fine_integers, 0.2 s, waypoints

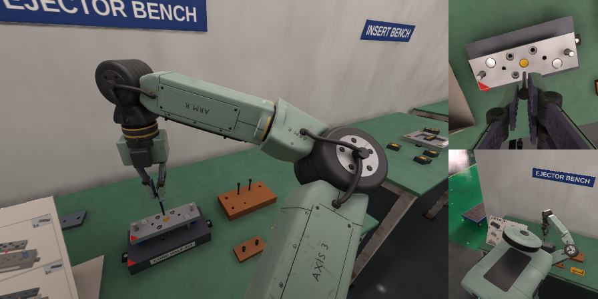R 583 48 208, 0 0 -100, -9 -100 0, 9. Base. Camera 243 -25 496, 84 -24 -49, -27 -96 0
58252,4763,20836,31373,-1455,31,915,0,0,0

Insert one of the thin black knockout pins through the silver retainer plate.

58114,5010,20536,31375,-1459,33,665,11,7,0
